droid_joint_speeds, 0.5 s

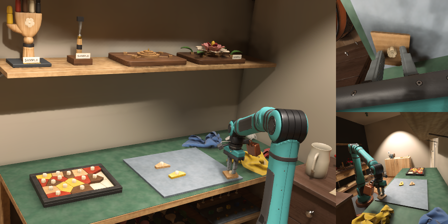R joints 29 0 116 0 64 66, 552 -274 45, 0 0 -100, 100 -8 0, 30. Camera -676 1107 896, 76 -58 -30, -58 -81 10

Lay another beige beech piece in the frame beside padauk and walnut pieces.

[0.00, 0.00, 0.01, 0.00, -0.01, 0.00, 0.73]
